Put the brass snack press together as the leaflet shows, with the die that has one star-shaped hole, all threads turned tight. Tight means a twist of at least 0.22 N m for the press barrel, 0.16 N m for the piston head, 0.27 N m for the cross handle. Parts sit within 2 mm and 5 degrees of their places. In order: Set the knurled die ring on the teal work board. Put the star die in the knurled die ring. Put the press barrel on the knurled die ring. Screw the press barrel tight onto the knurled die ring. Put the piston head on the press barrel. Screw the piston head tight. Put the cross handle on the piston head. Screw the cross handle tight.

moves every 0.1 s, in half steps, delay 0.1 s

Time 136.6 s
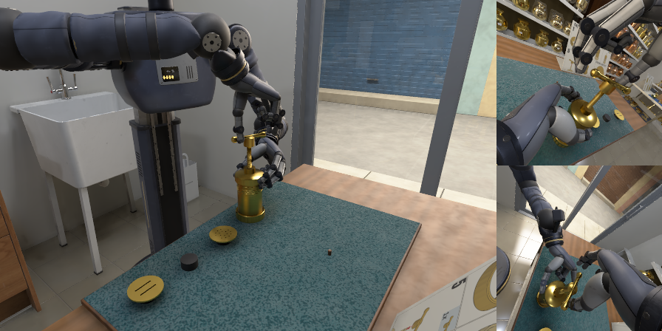C522 R502548418501600500582499557074t509502624i524591625m506591625r490540566l478539560e406500386 L500574416438540432427501568058t516489624i524414625m508418625r490457556l478458551e525579541

R494500508502498501500t506507500i500492500m500491500 L503512499
R495502497t506512501i500488500m500488500 L503510499
R495500488t505501501i500494500m500493500 L503508499
R494500486t504502501i500503500m500503500r500500499l501500499e489496499
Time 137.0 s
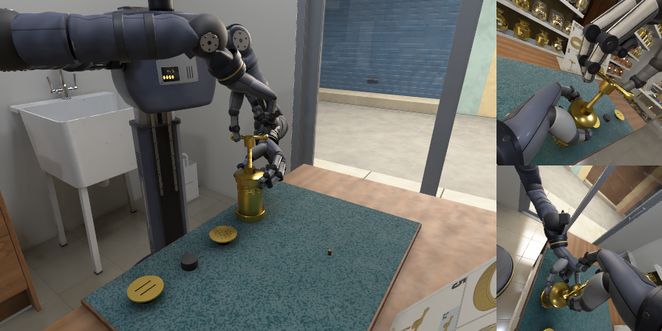C522 R501548418501600501582499558058t513508624i524581626m506581625r490540566l478539560e405500386 L500574416438540433427501568058t516489624i524414625m508418625r490457556l478458551e525579541

R495500488t503511500i499497500m500498500r500500497l501500497 L503506499t496470494i498520498m499512498
R495500488t502521498i499492499m500492499 L503504499
R496502491t501518498i499491499r500500497l501500497 L501502498
R497502492t501515497i500491499m500490498r500500497l501500497
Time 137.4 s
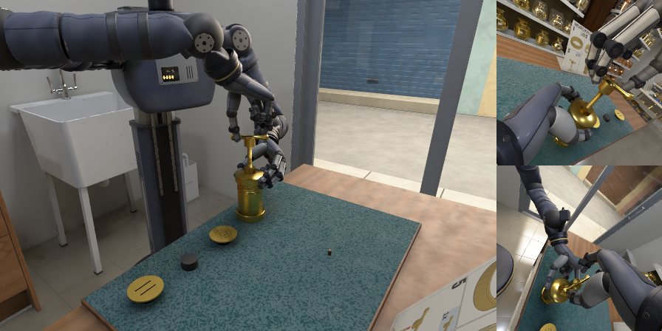C522 R499548416501600501582499557038t515522624i523576625m506576624r490540563l479539557e403500385 L500574415438540433426500568058t515489624i524415625m507418625r490457556l478458551e525579540

R498500495t500492501i501502501m500503501r500500502l500500502 L502504501
Rt500487502r500501504
Rt500486501
Rt500496500r500500502l500500501
